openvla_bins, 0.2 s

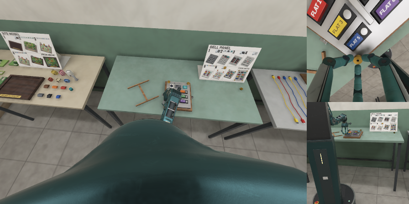R 116 8 892, 0 48 88, 11 87 -47, 24, tips 0 -21 152, 17 10 152, -17 10 152. Base. Head -7 62. Camera 1706, 0 -47 -88

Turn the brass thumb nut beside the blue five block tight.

128 128 127 128 90 55 55 128 127 128 131 130 128 126 129 129 128 128 128 128 128
